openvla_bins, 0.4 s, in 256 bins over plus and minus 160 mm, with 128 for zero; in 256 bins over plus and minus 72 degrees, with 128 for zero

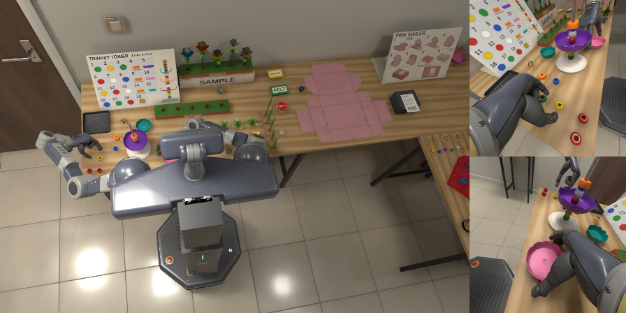R -318 -9 1796, -11 71 69, -99 -11 -4, 96, tips 15 -19 120, 21 112 121, 4 112 122, -12 113 118, -28 109 99. L -685 -23 1730, 27 60 75, -57 73 -37, 28, tips 15 -17 125, 15 -77 126, 6 -43 74, -9 -40 66, -21 -40 59. Base. Camera 1685, 8 -40 -91

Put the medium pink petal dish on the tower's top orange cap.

128 128 128 128 128 128 234 128 140 132 128 117 132 128 117 130 128 116 131 128 117 134 128 128 128 128 128 128 75 128 128 128 128 128 128 128 128 128 128 128 128 128 128 128 128 128 128
